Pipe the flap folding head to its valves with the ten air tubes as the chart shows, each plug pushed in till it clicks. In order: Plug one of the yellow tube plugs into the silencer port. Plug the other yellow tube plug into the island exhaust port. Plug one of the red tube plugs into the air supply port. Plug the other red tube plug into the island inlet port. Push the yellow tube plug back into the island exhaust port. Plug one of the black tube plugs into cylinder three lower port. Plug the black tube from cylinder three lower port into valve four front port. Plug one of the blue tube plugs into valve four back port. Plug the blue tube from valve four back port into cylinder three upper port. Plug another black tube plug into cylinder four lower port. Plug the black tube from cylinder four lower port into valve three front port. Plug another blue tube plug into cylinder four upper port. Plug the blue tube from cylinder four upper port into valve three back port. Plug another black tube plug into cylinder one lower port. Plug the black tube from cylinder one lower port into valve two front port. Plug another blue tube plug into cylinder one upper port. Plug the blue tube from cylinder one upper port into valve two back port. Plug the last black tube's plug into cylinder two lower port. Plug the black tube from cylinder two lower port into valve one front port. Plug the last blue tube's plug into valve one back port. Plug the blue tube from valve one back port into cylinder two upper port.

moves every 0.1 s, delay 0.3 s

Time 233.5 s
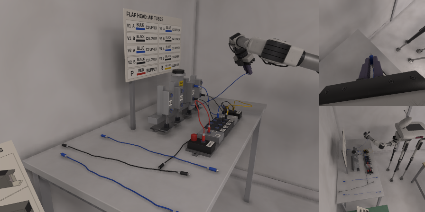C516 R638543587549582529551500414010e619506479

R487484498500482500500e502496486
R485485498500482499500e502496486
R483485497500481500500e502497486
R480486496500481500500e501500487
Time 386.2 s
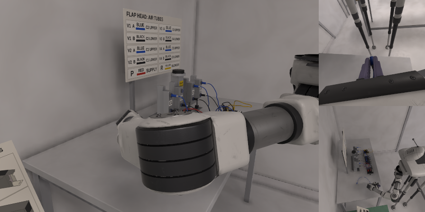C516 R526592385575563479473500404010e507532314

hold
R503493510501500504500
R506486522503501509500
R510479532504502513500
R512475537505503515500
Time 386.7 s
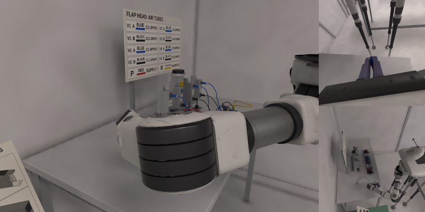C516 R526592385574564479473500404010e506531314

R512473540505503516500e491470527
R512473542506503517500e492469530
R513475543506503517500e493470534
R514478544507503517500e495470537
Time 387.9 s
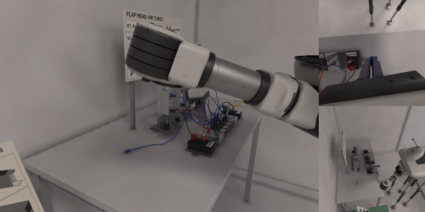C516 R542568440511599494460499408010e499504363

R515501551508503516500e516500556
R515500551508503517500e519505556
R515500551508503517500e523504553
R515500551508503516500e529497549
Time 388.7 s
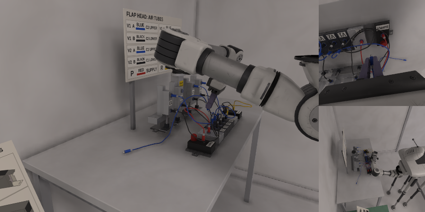C516 R556567484465592518452499412010e517503410

R508520530506502510500
R505536519503501505500
R501541509
R499535502
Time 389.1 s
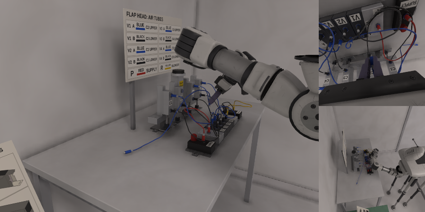C516 R562568501449580530449500414010e528502422

R499526499
R499519499
R499510500
R500504500
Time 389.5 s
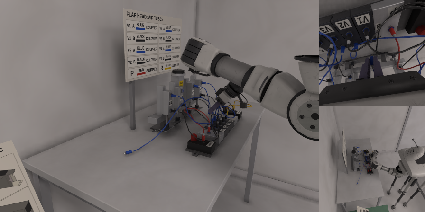C516 R564582507446577533448500415010e532510429

hold
R500500499
hold
hold
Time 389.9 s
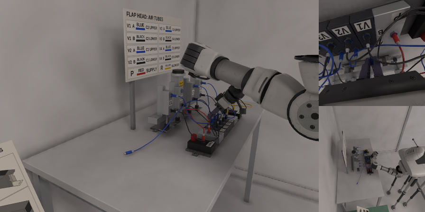C516 R563588506446577533448500415010e532513429

hold
hold
R500505500
R500509500
R500512500
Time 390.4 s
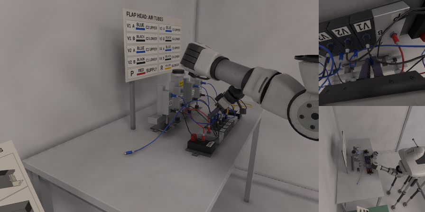C516 R563588506446577533448500415010e532513429

R501513500
R501511500
R500509500
R500508500
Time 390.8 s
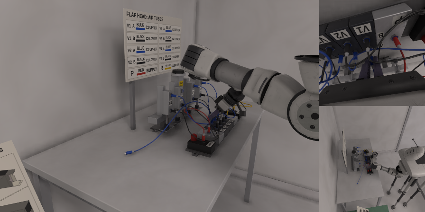C516 R563591506446577533448499415010e532515430

R500508500
hold
hold
hold
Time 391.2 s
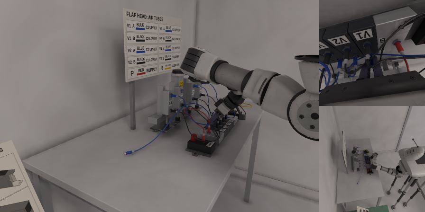C516 R563595506446577533448500415010e532517431

R500506500
R500508500
R500510500
R500511500
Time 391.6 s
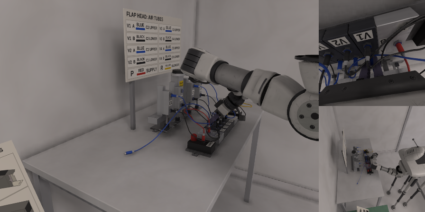C516 R563595506446577533448500415010e532517431

R500512500
R500510500
hold
hold
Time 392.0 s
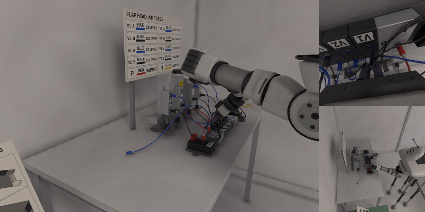C516 R563597506445577534448500415010e532518431

R500505500
R500502500
R500500500
R501498500
hold
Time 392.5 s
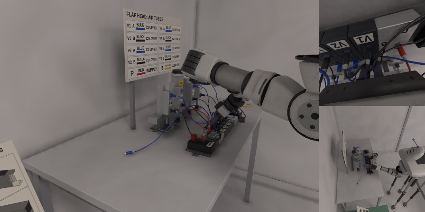C516 R563597506445577533448500415010e532518431

hold
R501499500500500500518
R500500500
hold
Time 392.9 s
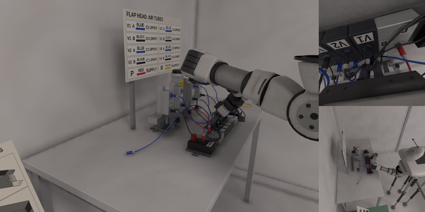C516 R563597506446578533448500415010e532518431

hold
hold
hold
hold
hold
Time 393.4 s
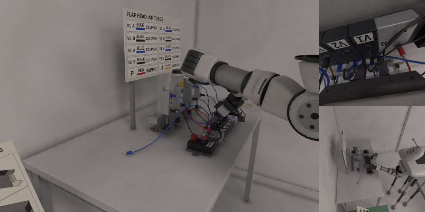C516 R563597506446578533448500415028e532518431

R507498495
R514492491
R518476490
R519462490500499500500
R514461491499494499500e505484499
R507469493498488497500
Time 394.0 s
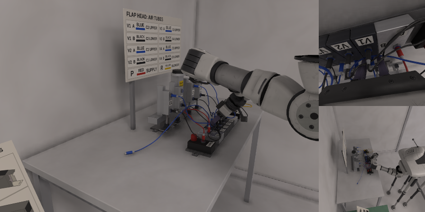C516 R567594504446578533448500415028e533515431

R502475496497484495500
R500478497497482494500
R500478497498481494500
R500478497499482494500
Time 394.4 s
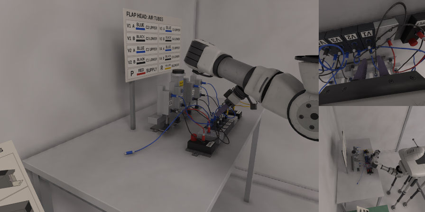C516 R572579500445580525458500409028e535510431

R501478498499482494500
R501479498499481494500
R501479498499481494500
R500480497500482494500
